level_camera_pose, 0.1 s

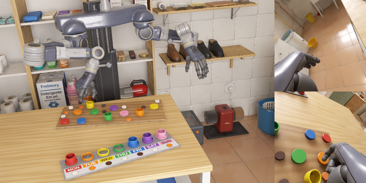R -286 639 1377, 1 100 -1, -57 -1 -82, 36, tips 15 12 112, 15 82 113, 6 44 74, -10 40 66, -22 39 59. L 253 579 1498, 0 100 0, -47 0 89, 96, tips 15 12 123, 21 -106 124, 4 -106 125, -13 -107 122, -28 -104 102. Base. Camera 691, -3 40 91, 100 7 0
R429660594501600499443499418036t500500500i500500500m500500500r500500500l500500500 L563645624500600500453500589096t500500500i500500500m500500500r500500500l500500500 B500500500

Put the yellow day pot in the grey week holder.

R429661597499600500440499420036
